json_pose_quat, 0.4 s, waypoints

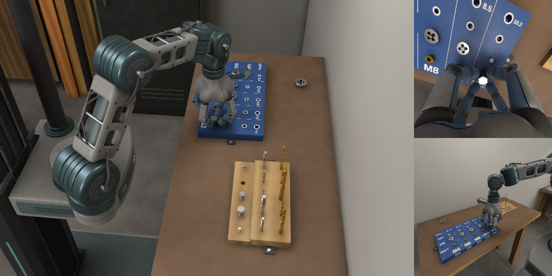R 396 206 51, 0 0 -100, -40 -92 0, 28, tips 0 -24 157, 24 0 157, 0 24 157, -24 0 157. Base. Camera 510 -789 980, -9 70 -71, 99 12 -2
{"arm": {"position": [0.396, 0.206, 0.051], "rotation": [0.000, -0.979, 0.202, 0.001], "gripper": 0.028, "thumb": [0.000, -0.024, 0.157], "index": [0.024, 0.000, 0.157], "middle": [0.000, 0.024, 0.157], "ring": [-0.024, 0.000, 0.157]}, "base": [0.000, 0.000, 0.000]}

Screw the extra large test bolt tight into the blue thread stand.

{"arm": {"position": [0.397, 0.206, 0.051], "rotation": [0.000, -1.000, 0.000, 0.001], "index": [0.024, 0.000, 0.158], "middle": [0.000, 0.023, 0.158], "ring": [-0.025, 0.000, 0.157]}}
